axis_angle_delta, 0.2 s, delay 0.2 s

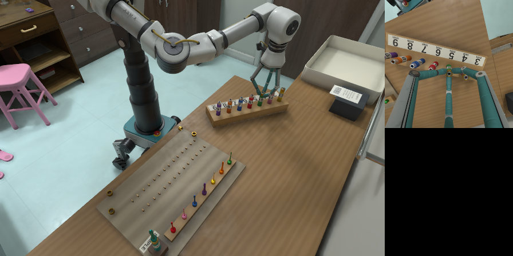R 639 9 113, -3 3 -100, 89 45 -1, 13, tips 0 -12 199, 11 7 200, -11 7 199. Base. Camera 724 -790 724, -31 60 -74, 89 45 -1

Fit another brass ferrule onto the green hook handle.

position: 0.0 0.0 -0.1; rotation: 0.01 0.01 1.00 4.8; gripper: 0.0; thumb: 0.0 0.9 -0.3; index: -1.5 -0.9 -0.6; middle: 1.4 -0.9 -0.6
base: 0.0 0.0 0.0
